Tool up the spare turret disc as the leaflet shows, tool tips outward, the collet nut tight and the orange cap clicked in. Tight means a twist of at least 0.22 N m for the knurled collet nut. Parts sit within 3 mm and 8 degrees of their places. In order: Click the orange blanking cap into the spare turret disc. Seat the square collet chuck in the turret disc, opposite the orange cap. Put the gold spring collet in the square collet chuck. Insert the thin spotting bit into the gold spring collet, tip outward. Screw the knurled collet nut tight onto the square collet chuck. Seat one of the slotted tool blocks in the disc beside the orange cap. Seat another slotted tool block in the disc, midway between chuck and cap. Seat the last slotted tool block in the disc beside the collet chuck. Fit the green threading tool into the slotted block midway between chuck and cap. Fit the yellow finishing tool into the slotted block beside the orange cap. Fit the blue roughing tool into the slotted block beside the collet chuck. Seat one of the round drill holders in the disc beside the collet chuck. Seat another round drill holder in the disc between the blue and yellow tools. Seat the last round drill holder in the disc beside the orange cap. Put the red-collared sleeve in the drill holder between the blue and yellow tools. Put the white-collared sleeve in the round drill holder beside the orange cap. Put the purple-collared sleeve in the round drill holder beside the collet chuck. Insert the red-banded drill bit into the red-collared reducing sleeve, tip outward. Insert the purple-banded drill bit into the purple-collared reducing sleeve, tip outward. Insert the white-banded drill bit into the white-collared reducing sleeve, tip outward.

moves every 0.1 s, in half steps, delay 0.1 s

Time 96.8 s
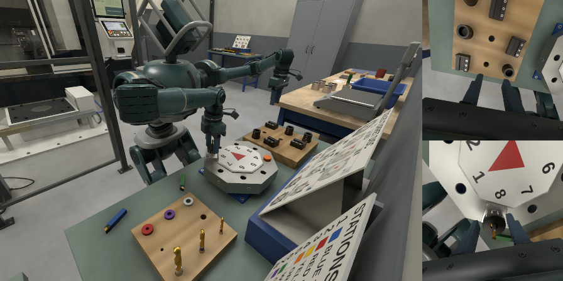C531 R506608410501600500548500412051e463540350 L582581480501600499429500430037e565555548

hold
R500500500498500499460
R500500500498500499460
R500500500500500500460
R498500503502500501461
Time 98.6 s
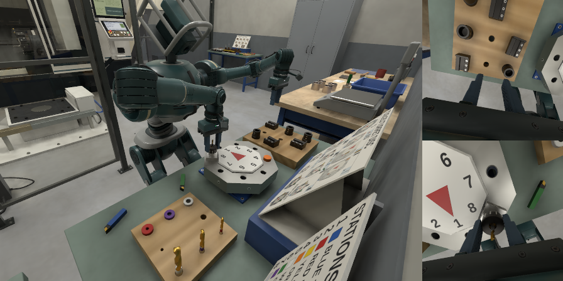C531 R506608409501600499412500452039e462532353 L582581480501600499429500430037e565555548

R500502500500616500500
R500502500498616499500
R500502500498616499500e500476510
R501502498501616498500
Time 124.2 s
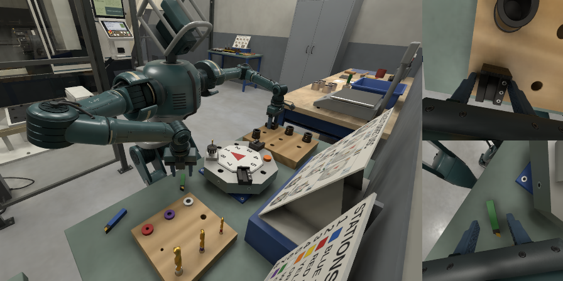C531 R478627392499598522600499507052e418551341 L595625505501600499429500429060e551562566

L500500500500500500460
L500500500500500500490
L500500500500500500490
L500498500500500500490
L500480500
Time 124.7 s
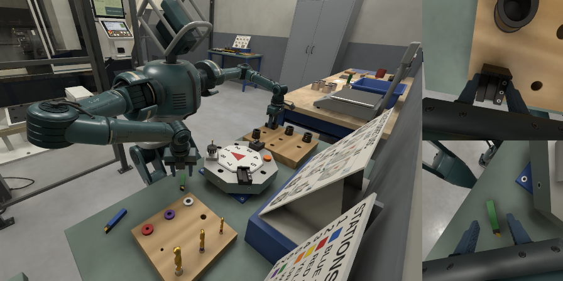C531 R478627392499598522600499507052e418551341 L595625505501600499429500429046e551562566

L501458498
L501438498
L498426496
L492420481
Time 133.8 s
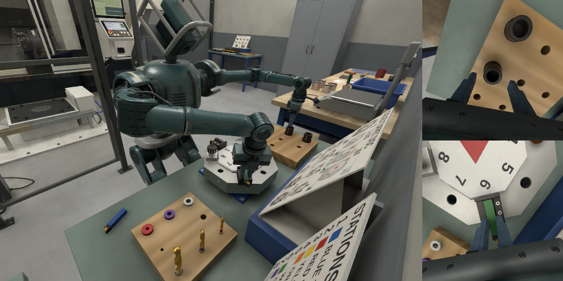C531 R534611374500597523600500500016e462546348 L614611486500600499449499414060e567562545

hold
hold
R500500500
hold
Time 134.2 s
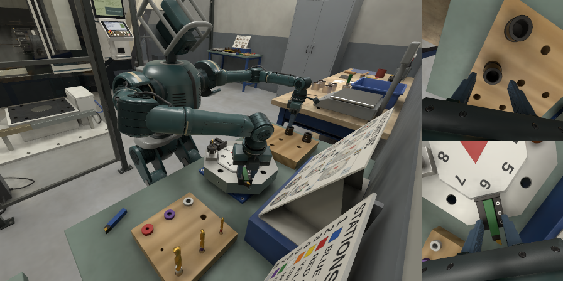C531 R534611374500597523600500500035e462546348 L614611486500600499449499414060e567562545

R500490500
R498472499
R492456484498496499500e487476500
R477450458495486496500e469474493
R461460430493478492500e453484485
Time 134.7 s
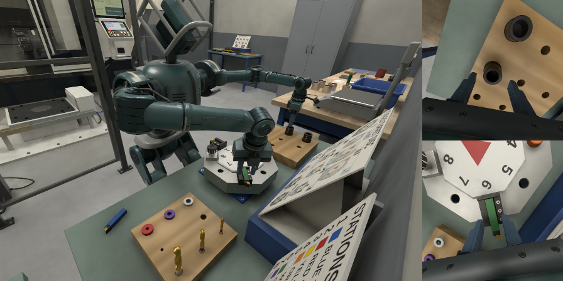C531 R534606373500598522600500501035e461544348 L614611486500600499449499414060e567562545

R450480409492472491500
R444498397491470493500
R444506391489468491500
R442510393488468493500
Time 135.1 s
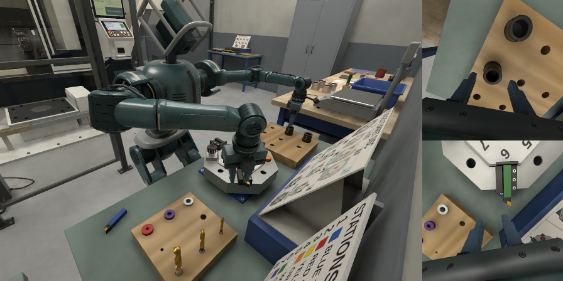C531 R524601355502599517598495521035e448543344 L614611486500600499449499414060e567562545

R442510393488468493500
R442510393488468493500
R442510393489468494500e458510495
R442512393488466496500e464510497
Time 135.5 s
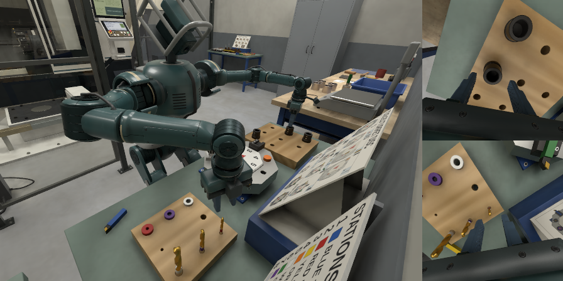C531 R512603331504599509589492544035e436547341 L614611486500600499449499414060e567562545

R444514391485466496500e468512498
R444522394485468496500e477514497
R446530395488468496500e484518498
R449542400487468497500e493522497
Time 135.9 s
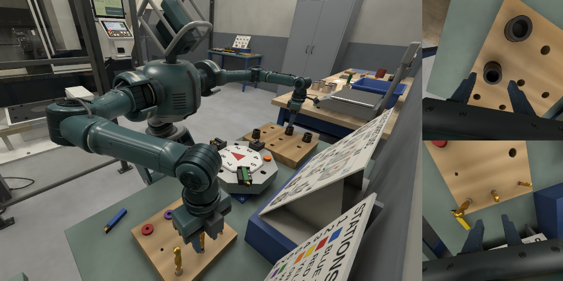C531 R498607305507600501574494567035e429550340 L614611486500600499449499414060e567562545

R454556410487468497500
R464564430487472497500
R475566454490480500500
R487554474493488499500
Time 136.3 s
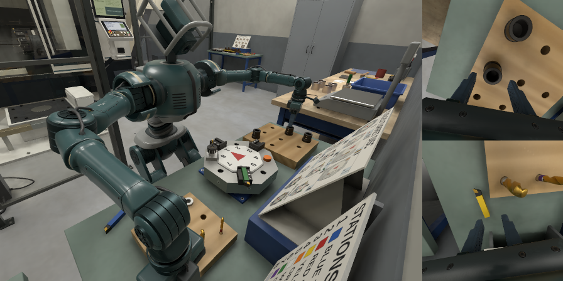C531 R489619288509599495557499582035e429556340 L614611486500600499449499414060e567562545

R496538489
R500524497
R500516500
R503508500
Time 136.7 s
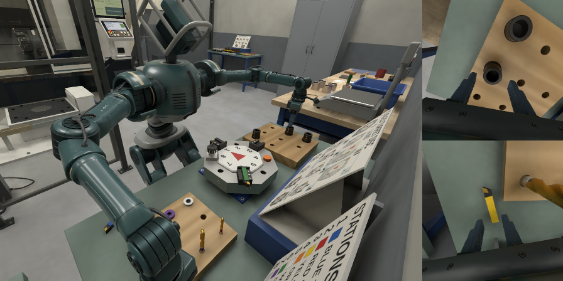C531 R487627285509599493554501584035e429559340 L614611486500600499449499414060e567562545

hold
hold
R499500502
hold
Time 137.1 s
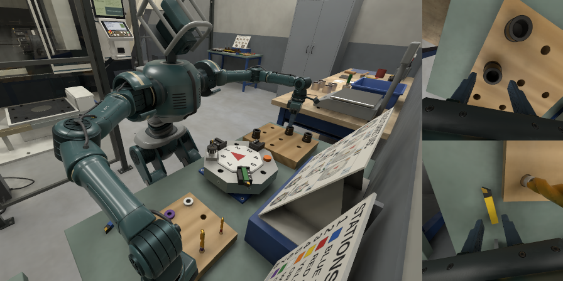C531 R488628285509599493555501584035e430559340 L614611486500600499449499414060e567562545

hold
R500518500
R500536500
R501538498
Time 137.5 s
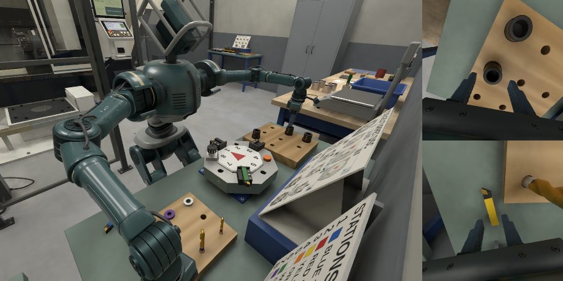C531 R487630286509599493555501584035e429559340 L614611486500600499449499414060e567562545

R501528498
R500518500
R500512500
hold
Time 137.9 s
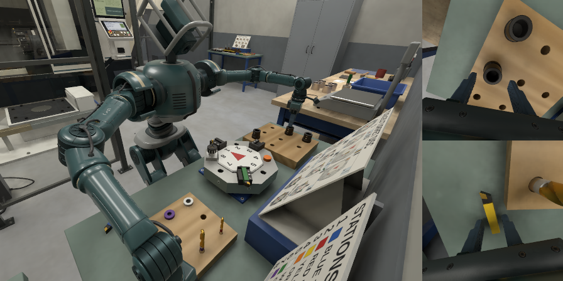C531 R488636285509599493555501584035e431562340 L614611486500600499449499414060e567562545

hold
hold
R500500500500498500466
hold
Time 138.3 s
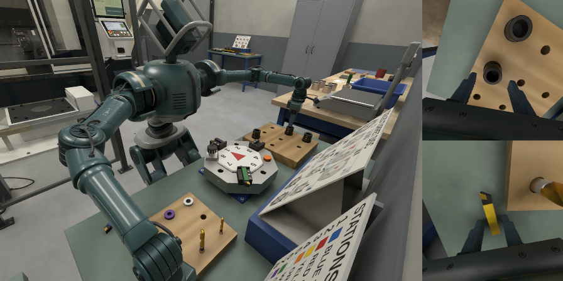C531 R488636285509599493554501584034e431563340 L614611486500600499449499414060e567562545

hold
hold
hold
hold
R500490500
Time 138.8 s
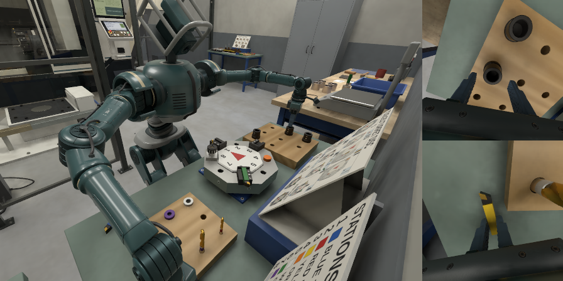C531 R488636285509599493554501584016e431563340 L614611486500600499449499414060e567562545

R503470500
R512442497
R524416499
R535402507
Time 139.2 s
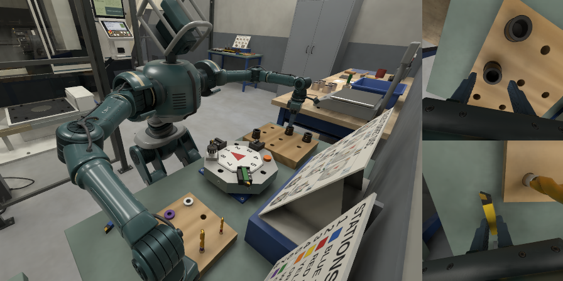C531 R489628285509599493554501584016e431560340 L614611486500600499449499414060e567562545

R542400521e516454505
R549410542
R555422562
R559438580
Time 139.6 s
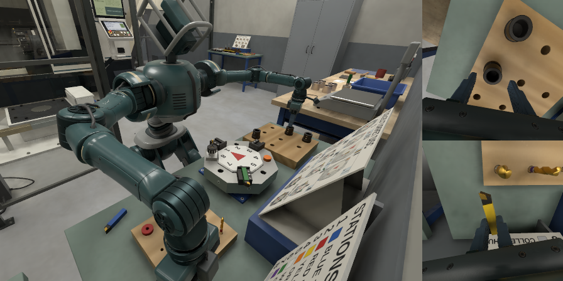C531 R499608292509599493554501584016e434551340 L614611486500600499449499414060e567562545

R562450596
R562464606503504500500
R559474609503510500500
R558484610504530501500e531472509
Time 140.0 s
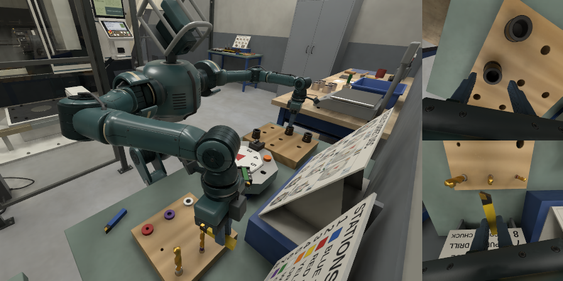C531 R512598312509599493556501583016e436546342 L614611486500600499449499414060e567562545

R555490613506558502500
R553496616506580502500
R551498615505588504500
R550500614505588504500
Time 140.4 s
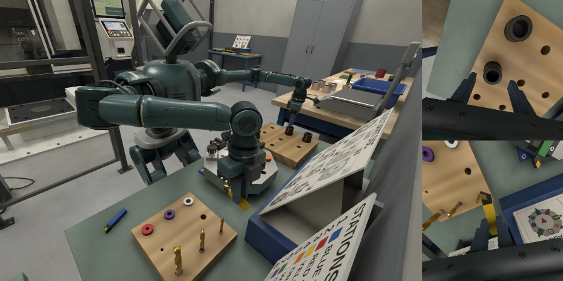C531 R524596337505600492587500550016e445540344 L614611486500600499449499414060e567562545

R550500617503588502500
R550500617500588503500
R547500617498588503500
R547500617496590502500e582474555
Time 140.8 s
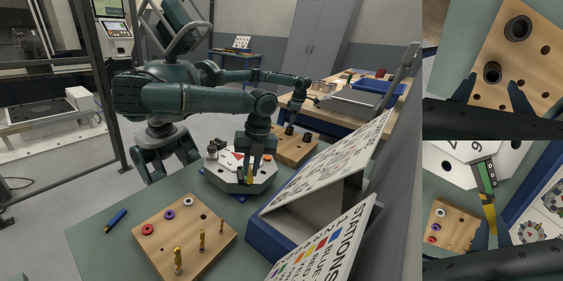C531 R534596362498600492599501487016e460536351 L614611486500600499449499414060e567562545

R549498616494590501500e580474564
R549498616496574502500
R547500617497550500500
R547500617498526499500
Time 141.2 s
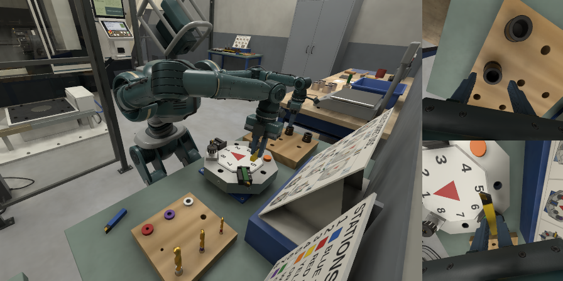C531 R544596388492599491576501435016e478531365 L614611486500600499449499414060e567562545

R547500617498510499500
R546502619
R543506619
R535514607501500498500
